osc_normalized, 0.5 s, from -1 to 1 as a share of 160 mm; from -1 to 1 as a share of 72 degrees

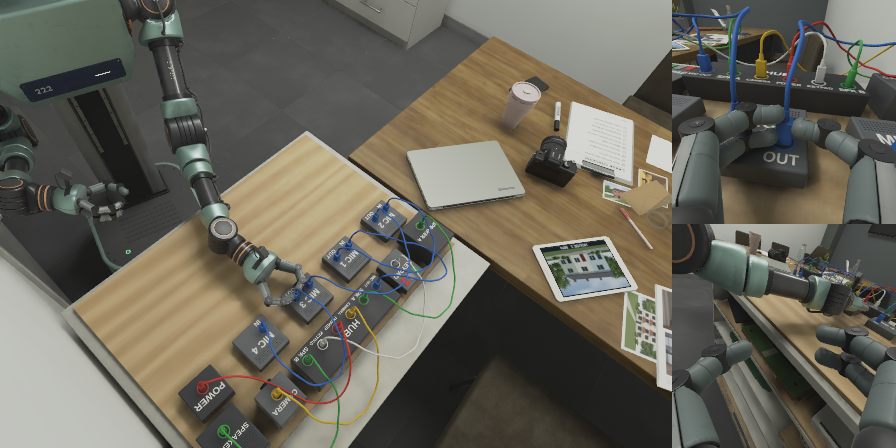R 400 -19 91, 40 90 -16, 88 -33 33, 55, tips 0 -37 134, 12 35 135, -12 36 135. L 818 241 56, 91 39 -13, 40 -92 2, 8, tips 0 15 129, 12 -8 130, -12 -13 131. Base. Camera 1163 44 1006, -42 34 -84, 52 85 8

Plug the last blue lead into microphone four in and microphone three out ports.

[0.000, 0.000, 0.000, 0.000, 0.000, 0.000, 0.12, 0.000, 0.000, 0.000, 0.000, 0.000, 0.000, 0.000, 0.000, 0.000, -0.012, -0.004, 0.012, -0.002, -0.005, 0.018, 0.64, 0.000, 0.072, 0.027, 0.000, -0.082, 0.018, 0.000, -0.064, 0.017, 0.000, 0.000, 0.000]
